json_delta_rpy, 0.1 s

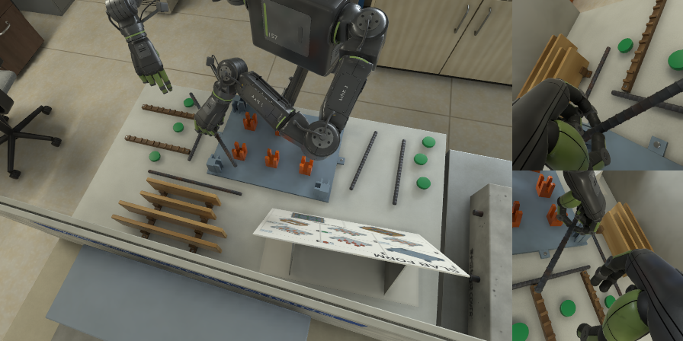R 403 -253 193, 0 0 -100, 50 87 0, 49, tips 15 15 124, 23 79 125, 7 78 125, -10 40 66, -21 39 59. L 423 -62 100, 2 3 -100, -94 34 -1, 0, tips 17 -36 106, 19 -56 108, 6 -45 63, -10 -43 56, -22 -42 51. Base. Camera 740 435 916, -31 -33 -89, -59 80 -9

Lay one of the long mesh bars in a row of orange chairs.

{"left": {"position": {"x": -0.7, "y": -0.2, "z": 0.1}, "rotation": {"roll": -0.2, "pitch": 0.0, "yaw": -0.4}}}
